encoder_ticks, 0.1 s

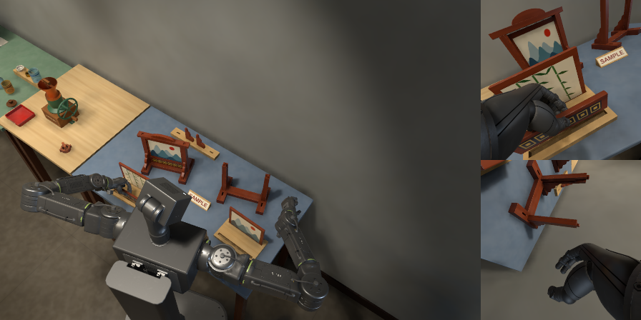R joints 94 94 -110 129 26 -37 3, 480 -388 1032, 56 -52 -65, 68 73 -1, 31, tips 12 17 104, 20 61 105, 5 61 105, -8 34 56, -18 32 50. L joints 56 97 -97 112 123 -15 -27, 361 382 883, -7 -34 -94, -98 20 0, 4, tips 13 -31 104, 20 -47 105, 5 -48 105, -8 -34 48, -18 -34 44. Torso joints 772. Base. Camera -416 -392 2523, 57 17 -81, 33 -94 4
3118,3121,798,3520,2345,1625,2087,31,12,17,104,20,61,105,5,61,105,-8,34,56,-18,32,50,2687,3153,941,3322,3452,1877,1738,4,13,-31,104,20,-47,105,5,-48,105,-8,-34,48,-18,-34,44,772,0,0,2048

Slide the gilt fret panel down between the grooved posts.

3118,3122,798,3520,2344,1626,2087,31,13,17,104,20,60,105,5,61,105,-8,34,55,-18,32,50,2701,3163,943,3331,3479,1857,1718,0,19,-69,78,15,-26,94,4,-27,92,-8,-35,47,-18,-34,44,772,0,0,2048
